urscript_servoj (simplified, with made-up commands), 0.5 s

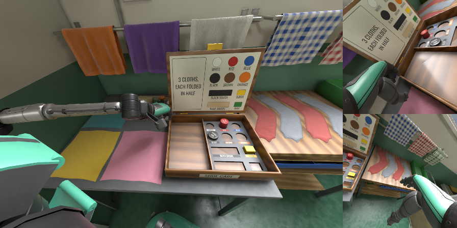R joints 50 113 -18 122 105 -69 24, 404 -377 339, 0 0 -100, 100 0 0, 96, tips 15 -12 123, 21 106 124, 4 106 125, -13 107 122, -28 104 102. L joints 86 86 -92 138 41 -54 54, 440 241 107, 14 5 -99, -97 22 -13, 34, tips 14 -13 124, 15 -81 125, 7 -43 74, -10 -41 66, -21 -39 60. Torso joints 233. Base. Head 26 35. Camera 138 38 491, 65 36 -67, 43 -90 -6
right: servoj([0.8795, 1.9755, -0.3101, 2.1265, 1.8261, -1.1959, 0.4244])
right: rq_move(0)
right: set_thumb([0.015, -0.012, 0.123])
right: set_index([0.021, 0.106, 0.124])
right: set_middle([0.004, 0.106, 0.125])
right: set_ring([-0.013, 0.107, 0.122])
right: set_little([-0.028, 0.104, 0.102])
left: servoj([1.5038, 1.5047, -1.6008, 2.4165, 0.7203, -0.9370, 0.9470])
left: rq_move(165)
left: set_thumb([0.014, -0.013, 0.124])
left: set_index([0.015, -0.081, 0.125])
left: set_middle([0.007, -0.043, 0.074])
left: set_ring([-0.010, -0.041, 0.066])
left: set_little([-0.021, -0.039, 0.060])
set_torso([0.233])
set_base([0.000, 0.000, 0.0000])
set_head([0.4511, 0.6189])

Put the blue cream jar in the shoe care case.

right: servoj([0.8763, 1.9746, -0.3072, 2.1263, 1.8243, -1.1964, 0.4256])
left: servoj([1.4808, 1.6214, -1.5679, 2.2096, 1.0808, -0.6383, 0.4236])
left: rq_move(159)
left: set_thumb([0.015, -0.012, 0.124])
left: set_index([0.015, -0.082, 0.125])
set_base([0.000, 0.000, 0.0006])
